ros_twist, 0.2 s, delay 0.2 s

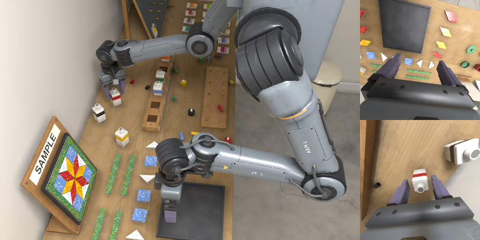R 536 -268 61, 0 -1 -100, 80 61 0, 58. L 220 290 209, 0 0 -100, 0 100 0, 94. Base. Camera 146 804 1119, 7 -67 -74, -99 -11 0

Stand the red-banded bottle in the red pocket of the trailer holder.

right_twist: {linear: {x: 0.000, y: 0.000, z: 0.000}, angular: {x: 0.00, y: 0.00, z: 0.00}}
right_gripper: {position: 0.018}
left_twist: {linear: {x: 0.000, y: 0.000, z: 0.000}, angular: {x: 0.00, y: 0.00, z: 0.00}}
left_gripper: {position: 0.094}
cmd_vel: {linear: {x: 0.000, y: 0.000}, angular: {z: 0.00}}
